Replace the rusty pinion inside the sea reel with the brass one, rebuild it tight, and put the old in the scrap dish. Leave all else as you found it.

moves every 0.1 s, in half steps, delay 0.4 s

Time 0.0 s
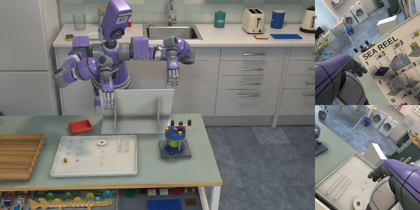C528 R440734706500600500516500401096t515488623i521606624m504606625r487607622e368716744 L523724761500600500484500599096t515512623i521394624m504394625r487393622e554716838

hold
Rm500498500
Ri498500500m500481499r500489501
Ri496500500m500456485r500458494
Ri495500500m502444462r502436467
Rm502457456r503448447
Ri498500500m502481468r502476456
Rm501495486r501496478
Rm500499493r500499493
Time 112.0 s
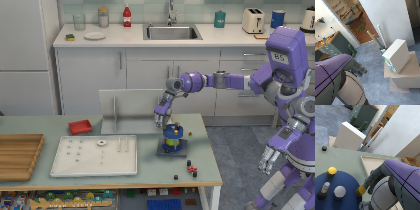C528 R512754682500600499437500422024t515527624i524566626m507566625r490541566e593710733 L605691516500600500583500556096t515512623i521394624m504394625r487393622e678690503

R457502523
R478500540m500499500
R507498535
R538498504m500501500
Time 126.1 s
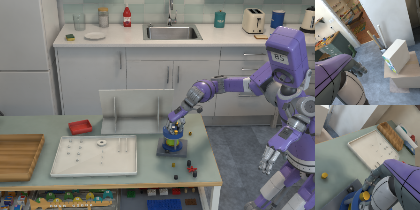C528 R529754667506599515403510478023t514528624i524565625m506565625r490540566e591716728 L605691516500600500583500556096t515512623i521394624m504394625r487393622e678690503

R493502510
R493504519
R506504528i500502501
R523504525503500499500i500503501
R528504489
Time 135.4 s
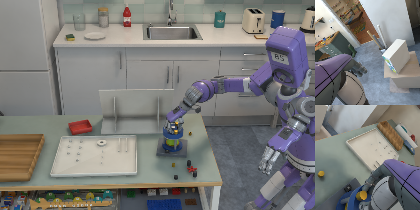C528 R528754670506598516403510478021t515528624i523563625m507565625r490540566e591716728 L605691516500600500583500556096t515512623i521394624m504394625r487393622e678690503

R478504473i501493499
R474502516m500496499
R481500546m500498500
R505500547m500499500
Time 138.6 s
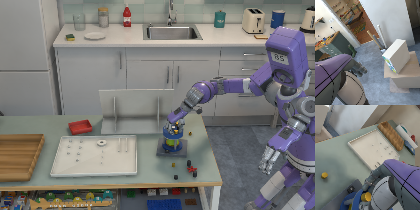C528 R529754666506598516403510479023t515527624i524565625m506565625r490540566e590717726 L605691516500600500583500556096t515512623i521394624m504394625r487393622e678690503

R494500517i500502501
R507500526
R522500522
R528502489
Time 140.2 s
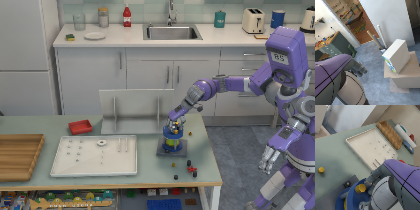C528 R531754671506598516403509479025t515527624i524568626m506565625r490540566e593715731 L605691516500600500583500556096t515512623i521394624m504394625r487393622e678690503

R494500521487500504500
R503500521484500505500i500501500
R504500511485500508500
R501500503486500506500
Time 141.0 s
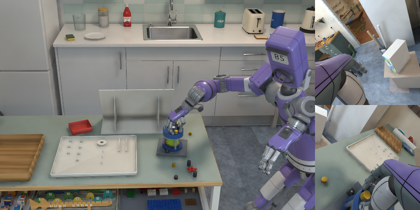C528 R529754667502600505402503478023t515527624i524566625m507565625r490540566e594716731 L605691516500600500583500556096t515512623i521394624m504394625r487393622e678690503

R500500500
Rt500502500i500497500m500497500
Rt500504500i500495500m500495500
Ri500495500
Rt500503500i500495500m500495500
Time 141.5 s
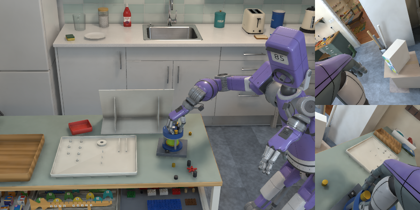C528 R529754667500600500402500478024t515527624i524566625m507566625r490540566e597715734 L605691516500600500583500556096t515512623i521394624m504394625r487393622e678690503

Rt500503500i500496500m500496500
Rt500503500
Rt500503501i500500499m499500500
Rt501503499i499497499m499498499
Rt501508498i499494499m499495498r500500497
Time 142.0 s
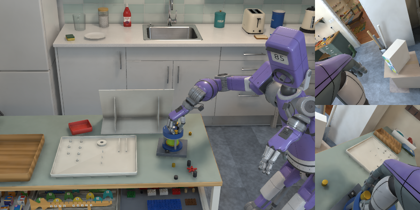C528 R529754667500600500402500478015t515531624i524561626m507561625r490540566e597715734 L605691516500600500583500556096t515512623i521394624m504394625r487393622e678690503

Rt501511496i499492498m500493497
Rr500500497
Rt501512496i498491497m500493497r500500497
Rm500494498
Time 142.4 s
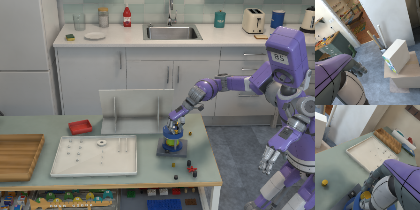C528 R529754667500600500402500478012t515533625i524560625m506560625r490540566e597715734 L605691516500600500583500556096t515512623i521394624m504394625r487393622e678690503

Rr500500497
Rr500500497
hold
Rr500501497
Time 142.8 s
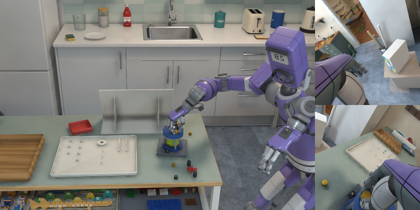C528 R529754667500600500402500478010t515534624i524559626m506558625r490540562e597715734 L605691516500600500583500556096t515512623i521394624m504394625r487393622e678690503

R500498500
R500496500
Rt500511497r500501499
hold
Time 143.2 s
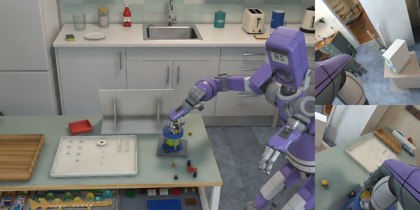C528 R529754667500600500402500478010t515534624i524559626m506558625r490540559e597715734 L605691516500600500583500556096t515512623i521394624m504394625r487393622e678690503

R502498501
hold
hold
R500478500
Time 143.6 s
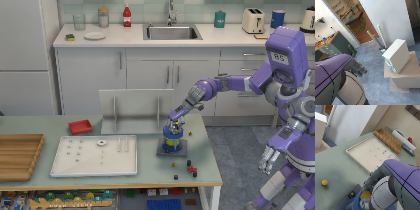C528 R529754667500600500402500478010t515534624i524559626m506558625r490542556e597715733 L605691516500600500583500556096t515512623i521394624m504394625r487393622e678690503

R500454496t500510497m500495498r500501499
R499436479i499492498
R499438457t500510497i499493498m500496498
R497462427500502500500t500510497
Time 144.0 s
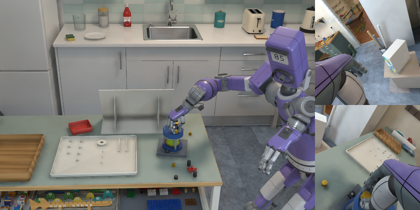C528 R529754667500600500402500478010t515534624i524559626m506558625r490542556e597715734 L605691516500600500583500556096t515512623i521394624m504394625r487393622e678690503

R497492404t500509498i498494498
R495512394500502500500t500508498m499497499e442528415
R496520393500502500500t501507498i499495498r500500501e449526414
R497534400m500498499e462528416
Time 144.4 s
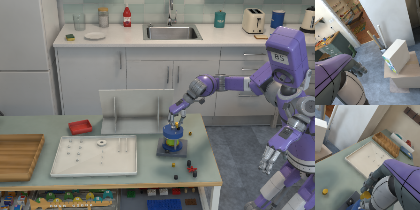C528 R529743663500600500402500478010t515533624i524558626m507558625r490543555e592714730 L605691516500600500583500556096t515512623i521394624m504394625r487393622e678690503

R497550411500502500500t501506498i499496498e477534426
R497570429499504502500t501507498r500499501e493538443
R499590448t501510497i499494498m500496499e505542460
R500600469t501513496i499493498m499495498
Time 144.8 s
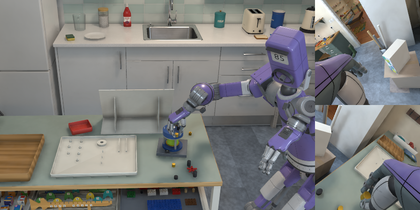C528 R528744639501600500402501480010t514533624i524558626m506558625r490543556e580719713 L605691516500600500583500556096t515512623i521394624m504394625r487393622e678690503

R500604482500502500500i499492498r500501499
R499602493
R501596498m500495498
R502574501
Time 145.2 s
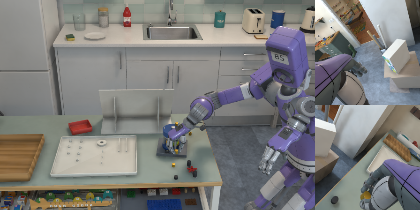C528 R528760626500600500402500482010t515533624i524558625m507558625r490542557e577727700 L605691516500600500583500556096t515512623i521394624m504394625r487393622e678690503

R502554501e512514499
R500534500t501510497m500496498e504506500
R500522500i498494497
R500512500
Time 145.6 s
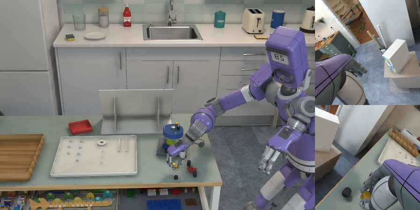C528 R528778624500600501402501483009t515534624i525558626m506558625r490543556e582736698 L605691516500600500583500556096t515512623i521394624m504394625r487393622e678690503

R499506502500502500500t501510497i498495498
Rt501512496i498493498
Rm500495498
R500500500500500500500
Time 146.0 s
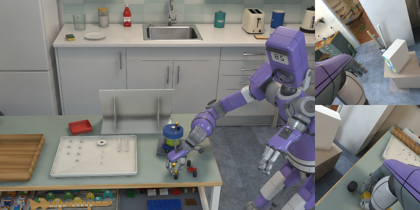C528 R528787624500600500402500482009t515533624i524557625m506557625r490543556e584738698 L605691516500600500583500556096t515512623i521394624m504394625r487393622e678690503

hold
Rt501513496
hold
Rt501511497i499494498m500496499
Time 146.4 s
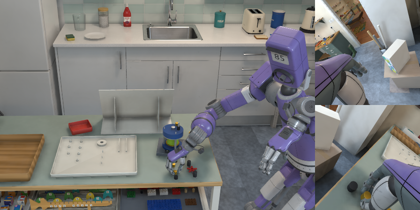C528 R528787624500600500401500483009t514533624i524557625m506557625r490543556e584738697 L605691516500600500583500556096t515512623i521394624m504394625r487393622e678690503

R499504502t500504499i500497499m500498499
R499506502t500499500i500501500m500500499
Rt500499500m500501500
Rt500498500i499503500m500502500
Rt500498500i500503500m500503500
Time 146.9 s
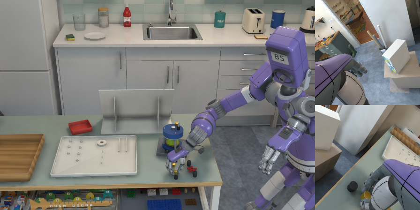C528 R528787624500600500401500483009t514533624i524558625m506558625r490543556e584738697 L605691516500600500583500556096t515512623i521394624m504394625r487393622e678690503

Rt500495500i500506500m500506500
Rt500493500i500508500m500507500r500498504
Rt500492501i500509500m500506500r500499505
Rt501493501m500505500r500499505
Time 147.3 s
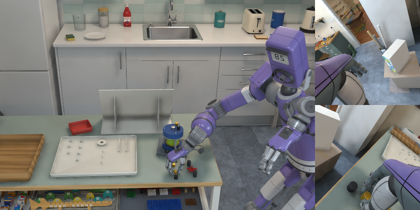C528 R528787624500600500401500483012t514532624i524559625m506559625r490543556e584738698 L605691516500600500583500556096t515512623i521394624m504394625r487393622e678690503

Rt501494501i500505500r500499506
Rt501497501r500498506
Rt501504500i500499500m500498500r500499504
R502502501t501510499i500495500m500495499r500500499
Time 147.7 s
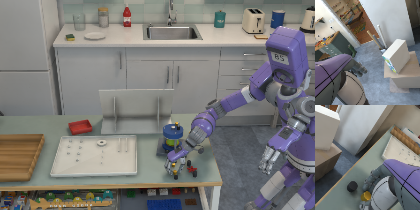C528 R528787624500600500401500483022t514528623i523565625m506565625r490542559e584738698 L605691516500600500583500556096t515512623i521394624m504394625r487393622e678690503

R502500501t501513497i499493499m500493498r500500497
R500484500500502500500r500500497
R500460500500504500500t499493501i500500501m500502501r500500502
R498430499500508500500t499489503i501502501m500503502r500500503
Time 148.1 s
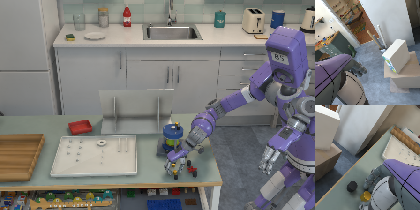C528 R528787624500600500401500483025t515528624i524569625m506567625r490540566e584738698 L605691516500600500583500556096t515512623i521394624m504394625r487393622e678690503

R500412500500510500500t499488503i501502501m500504502
R502402505500512500500t500496501m500502501e475466496
R501400516500514500500m500501500e475462501
R500402531500516500500t500502500m500499500e479462510
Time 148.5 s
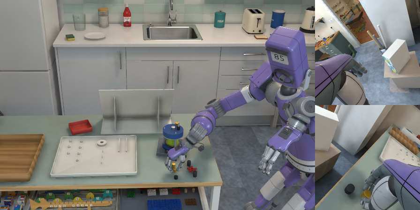C528 R528783624500600500401500484013t516536622i523564625m506563624r490540563e583737698 L605691516500600500583500556096t515512623i521394624m504394625r487393622e678690503

R504410547501516498500e487464521
R503424564501516498500t500501500e495466536
R503438582500516500500
R505458592500514500500i500499500
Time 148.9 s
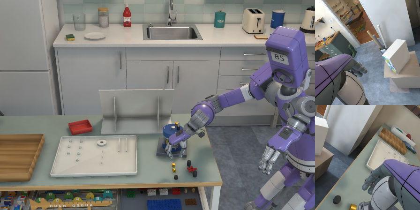C528 R528761626500600500400500494025t515527625i524566625m506567626r490540566e579731697 L605691516500600500583500556096t515512623i521394624m504394625r487393622e678690503

R506470599501514498500
R504480603501512498500
R505486601500512500500
R506488604502512501500e548466578
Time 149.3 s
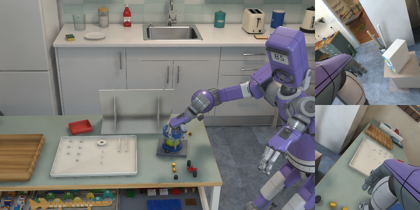C528 R529746641500600499400500506023t515528625i524566626m506566626r490540566e578724705 L605691516500600500583500556096t515512623i521394624m504394625r487393622e678690503

R506490604503514499500e552460575
R506492604501516498500
R506498595500516500500
R505502579500514500500
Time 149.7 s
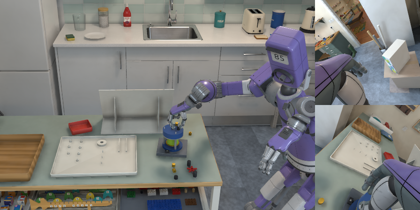C528 R530742662500600499401500515023t515528625i524565625m506566626r490540566e586720720 L605691516500600500583500556096t515512623i521394624m504394625r487393622e678690503

R503502557500512500500
R502502532500508500500
hold
R500500500
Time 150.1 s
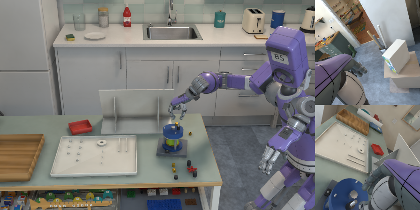C528 R531741682500600500403500525023t515528625i524565625m506566626r490540566e597712735 L605691516500600500583500556096t515512623i521394624m504394625r487393622e678690503

hold
hold
R500514500
R498534499
R498550499
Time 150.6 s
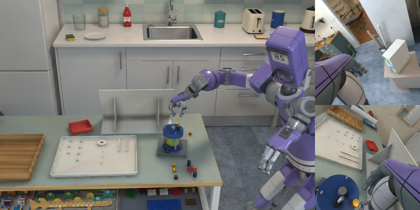C528 R531741688500600500405500530023t515528625i524565625m506566626r490540566e602708739 L605691516500600500583500556096t515512623i521394624m504394625r487393622e678690503

R501554498
R501546498
R500536500
R500518500
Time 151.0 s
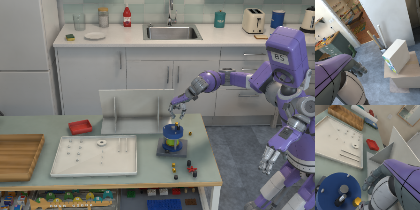C528 R531744688500600500405500530023t515528625i524565625m506566626r490540566e602709739 L605691516500600500583500556096t515512623i521394624m504394625r487393622e678690503

hold
R500500500
hold
hold
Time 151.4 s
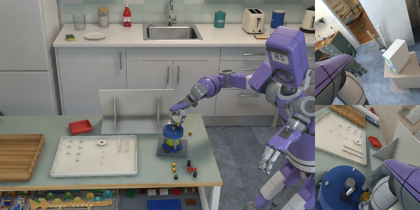C528 R531754688500600500404500530023t515528625i524565625m506566626r490540566e603711739 L605691516500600500583500556096t515512623i521394624m504394625r487393622e678690503

R500500509
R502500519
R514500521
R531500513
R522500482
R497500447
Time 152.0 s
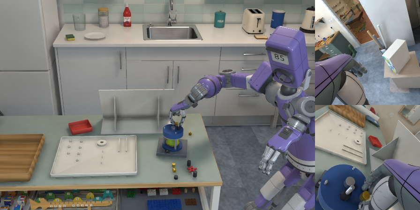C528 R531755689500600500404500530023t515528625i524565625m506566626r490540566e604711739 L605691516500600500583500556096t515512623i521394624m504394625r487393622e678690503

R474502449
R466502483i499492498
R481500520
R503500548i500500499m500499499
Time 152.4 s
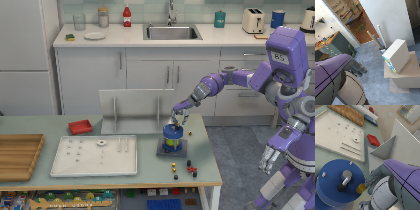C528 R535754689499600500405499530026t515528625i524572627m506566626r490540566e607708742 L605691516500600500583500556096t515512623i521394624m504394625r487393622e678690503

R524500541i500501501
R538500514
R522500473e495502497
R495498444e460542464
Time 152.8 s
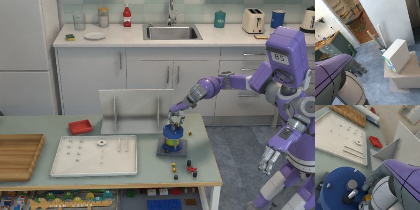C528 R530755688500600500405500530022t515528625i523564625m506566626r490540566e602713738 L605691515500600500583500556096t515512623i521394624m504394625r487393622e678690503

R473500451i501496499e457546461
R466502483i501492498
R480502521501498498500i500498499
R503498548
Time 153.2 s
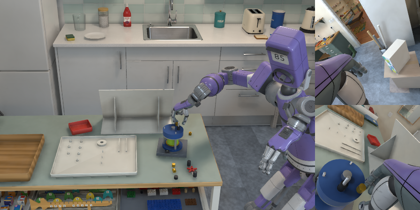C528 R535755690499600501405499531026t515528625i523571627m506565625r490540566e607708742 L605691516500600500583500556096t515512623i521394624m504394625r487393622e678690503

R525500539i500501500
R536500513
R522500473
R495500444
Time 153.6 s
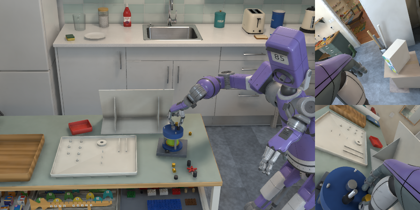C528 R530755688501600501404500529023t515528625i524565625m506566625r490540566e602713738 L605691515500600500583500556096t515512623i521394624m504394625r487393622e678690503

R474502449
R467500486i500492499
R482500522i500498500
R503498548
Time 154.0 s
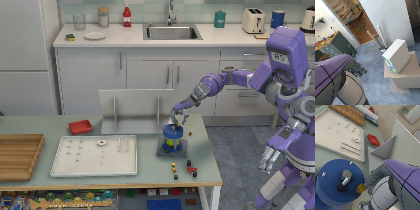C528 R535754691500600501405500530025t515528625i524570626m506566625r490540566e607708742 L605691516500600500583500556096t515512623i521394624m504394625r487393622e678690503

R524500541i500501500
R536500513
R521500472
R496500442
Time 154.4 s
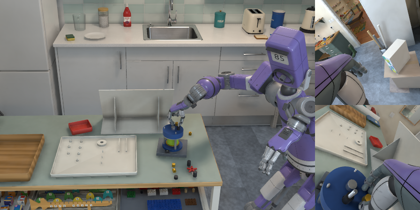C528 R530754688501600501404500529023t515528625i524565625m506566625r490540566e602713738 L605691516500600500583500556096t515512623i521394624m504394625r487393622e678690503

R474500449
R467500486i500493499
R480500521
R503500548i500499500
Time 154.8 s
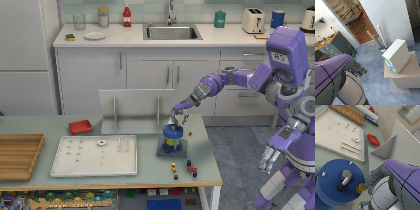C528 R535754689500600501405500530026t515528625i524572626m506566625r490540566e607708742 L605691516500600500583500556096t515512623i521394624m504394625r487393622e678690503

R524500541
R536498513i500501500
R522500473e495502497
R497500445e464540469
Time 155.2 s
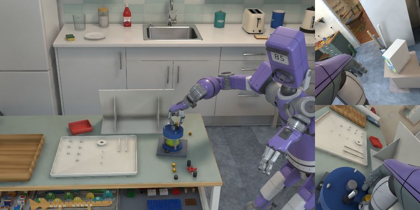C528 R530754687501600501404500529023t515528625i524565625m506566625r490540566e602714737 L605691516500600500583500556096t515512623i521394624m504394625r487393622e678690503

R474502449i500496499
R466502483i499492499
R480500521i500498500
R503498548
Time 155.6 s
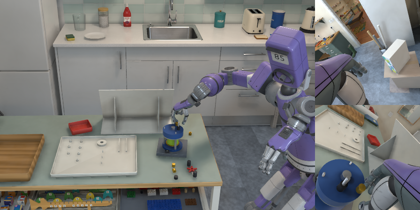C528 R535754691500600501405500530025t515528625i524569626m506566625r490540566e607708742 L605691516500600500583500556096t515512623i521394624m504394625r487393622e678690503

R524498541
R538500514
R522500473
R495500444
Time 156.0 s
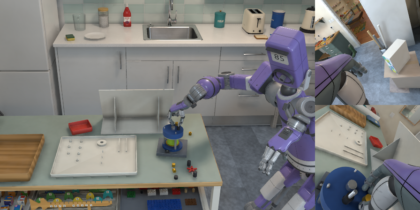C528 R530754688501600501404500529023t515528625i524565625m506566625r490540566e602713738 L605691516500600500583500556096t515512623i521394624m504394625r487393622e678690503

R474500449i500496499
R467502486i499493498
R480502521i500498500
R501500547
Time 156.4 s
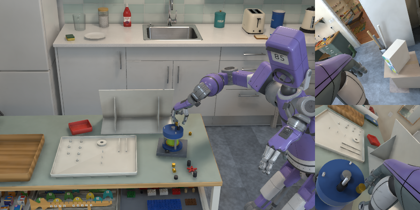C528 R535754691500600501405500530025t515528625i524569626m506566625r490540566e607708742 L605691516500600500583500556096t515512623i521394624m504394625r487393622e678690503

R524498541i500501500
R538498514
R522500473
R496500442
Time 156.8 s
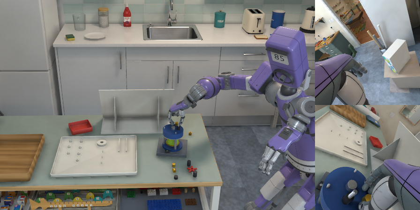C528 R530754688501600501404500529023t515527625i524565625m506566625r490540566e602714737 L605691516500600500583500556096t515512623i521394624m504394625r487393622e678690503

R474502449
R466502483i500492499
R479502510i500498500
R501500521
